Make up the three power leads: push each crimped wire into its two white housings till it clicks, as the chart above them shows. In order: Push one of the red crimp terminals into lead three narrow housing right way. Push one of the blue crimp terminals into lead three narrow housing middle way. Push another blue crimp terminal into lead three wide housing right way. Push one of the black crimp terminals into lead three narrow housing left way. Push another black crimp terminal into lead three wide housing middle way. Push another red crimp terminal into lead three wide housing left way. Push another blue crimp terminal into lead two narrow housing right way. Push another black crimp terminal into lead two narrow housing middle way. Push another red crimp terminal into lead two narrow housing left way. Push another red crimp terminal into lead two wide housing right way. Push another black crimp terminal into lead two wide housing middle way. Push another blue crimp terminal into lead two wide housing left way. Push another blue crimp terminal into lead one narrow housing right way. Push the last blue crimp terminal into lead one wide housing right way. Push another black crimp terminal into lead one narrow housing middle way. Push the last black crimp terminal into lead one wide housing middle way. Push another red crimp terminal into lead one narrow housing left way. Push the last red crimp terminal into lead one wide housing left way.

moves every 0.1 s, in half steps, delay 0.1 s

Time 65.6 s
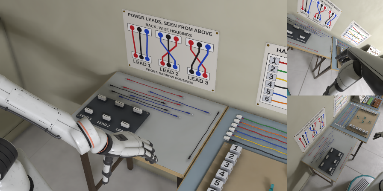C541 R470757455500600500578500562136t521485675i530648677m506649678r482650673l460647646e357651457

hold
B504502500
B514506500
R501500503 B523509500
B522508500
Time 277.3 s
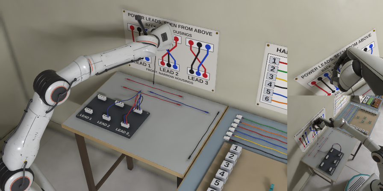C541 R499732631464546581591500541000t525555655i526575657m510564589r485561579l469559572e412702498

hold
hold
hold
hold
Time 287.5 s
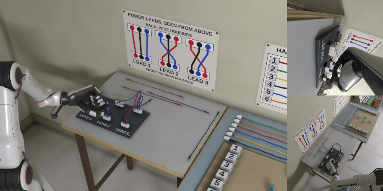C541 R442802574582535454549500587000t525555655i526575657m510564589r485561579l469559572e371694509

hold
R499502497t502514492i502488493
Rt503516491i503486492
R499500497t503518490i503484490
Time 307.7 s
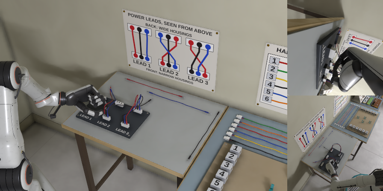C541 R440802576582534454549500587000t524555655i527574658m509564588r486562579l468560571e370695510

R501502498m500499501r500500501
R501502498
hold
Rt504514492i502489493l501499501
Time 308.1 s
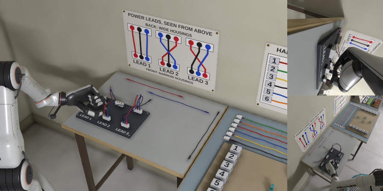C541 R440802576582534454549500587000t524555654i526574657m509564588r485562579l468560571e370695510

Rt505517491i503487492m500500501
Rt505519489i503485490
Rt506521488i504482489
R498502499t506524485i504479486
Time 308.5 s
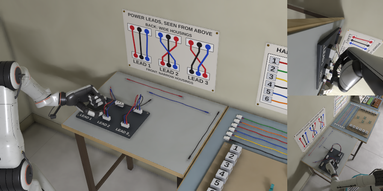C541 R440802576582534454549500587000t524555655i528574657m509564589r485561579l469559572e370695510

R498504499503502499500
R498504499
R498504496504500498500
R499504495
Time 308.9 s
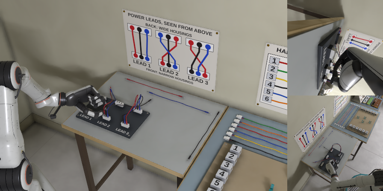C541 R439803576582535454549498587000t524555655i526574657m509564589r485561579l469559572e370696511

R499506497504500498500
R501506498
R500504500
R501504498501500498500
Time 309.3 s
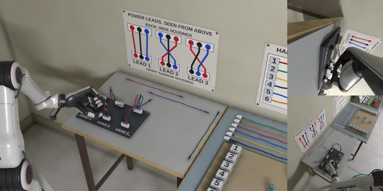C541 R439804576582534455549496587000t524555655i526574657m509564589r485561579l469559572e370696511

R499506497
R499506495
R500508493
hold
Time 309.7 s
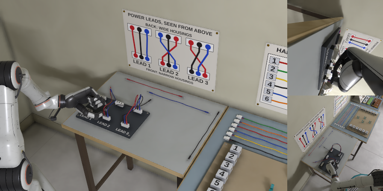C541 R439804575583534455549495587000t524555655i526574657m509564589r485561579l469559572e370696512

R500510496
R501510498
R501510498
R501506498
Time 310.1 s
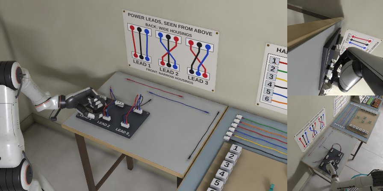C541 R439805576583534455549495587000t524555655i526574657m509564589r485561579l469559572e370697513

R500506496
R499506495
R500508493
hold
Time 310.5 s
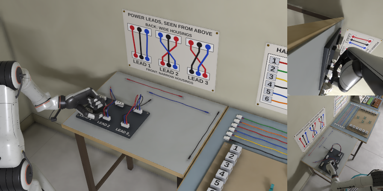C541 R439806575583534456549495587000t524555654i526574657m509564589r485561579l469559572e370697513

R500510496
hold
Rt504522487i505478485
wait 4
R500508496t502512494i502488493
Rt501500500i500499500l500500501
R500506496t500499500i500501500l500500501
